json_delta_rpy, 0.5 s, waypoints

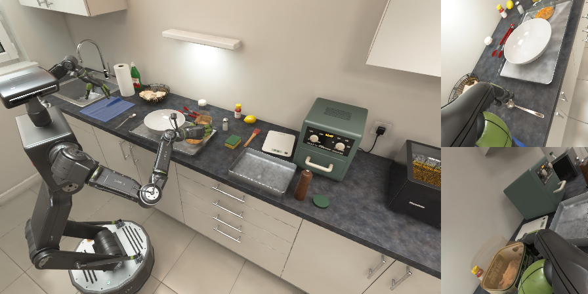R 668 -197 202, 80 56 -22, 58 -82 4, 73, tips 15 4 125, 21 91 126, 4 92 126, -13 92 122, -28 88 110. L 314 378 238, -14 4 -99, -94 31 14, 96, tips 15 12 123, 21 -106 124, 4 -106 125, -13 -107 122, -28 -104 102. Base. Camera 63 -1079 911, 49 60 -63, 77 -63 1

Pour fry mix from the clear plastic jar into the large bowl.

{"right": {"position": {"x": -6.3, "y": 125.5, "z": 9.2}, "rotation": {"roll": -6.0, "pitch": 0.0, "yaw": 22.0}, "grip": 0.60, "thumb": {"thumb_x": 2.3, "thumb_y": 33.6, "thumb_z": -4.3}, "index": {"index_x": -0.4, "index_y": -18.7, "index_z": -0.1}, "middle": {"middle_x": 0.6, "middle_y": -10.9, "middle_z": -0.5}, "ring": {"ring_x": 0.2, "ring_y": -3.9, "ring_z": 0.1}, "little": {"little_x": 0.0, "little_y": -0.8, "little_z": 0.2}}, "left": {"position": {"x": 0.0, "y": 0.4, "z": 0.0}}, "base": {"forward": 0.1, "left": -0.1, "turn_left": 0.0}}
